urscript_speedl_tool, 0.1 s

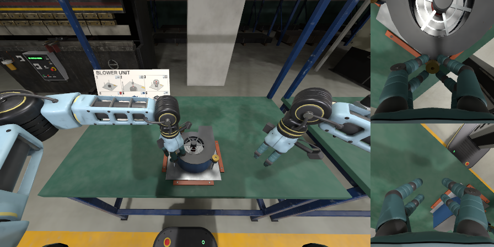R 288 397 225, 0 100 -1, -80 0 -60, 35, tips 18 -26 131, 19 26 131, -19 25 131, -19 -25 131. L -49 439 256, 0 100 0, 65 0 -76, 14, tips 19 15 131, 19 -14 131, -19 -15 131, -19 15 131. Base. Head 0 46. Camera 551, 0 72 70, 100 0 0

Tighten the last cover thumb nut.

speedl(in_tool([0.000, 0.000, 0.000, 0.00, 0.00, 0.00]), a=5) # right
rq_move(175) # right
set_thumb([0.000, 0.000, 0.000]) # right
set_index([0.000, 0.000, 0.000]) # right
set_middle([0.000, 0.000, 0.000]) # right
set_ring([0.000, 0.000, 0.000]) # right
speedl(in_tool([-0.003, 0.000, -0.005, 0.01, 0.02, -2.17]), a=5) # left
rq_move(223) # left
set_thumb([0.000, 0.000, 0.000]) # left
set_index([0.000, 0.000, 0.000]) # left
set_middle([0.000, 0.000, 0.000]) # left
set_ring([0.000, 0.000, 0.000]) # left
set_base([0.000, 0.000, 0.00])
set_head([0.00, 0.00])
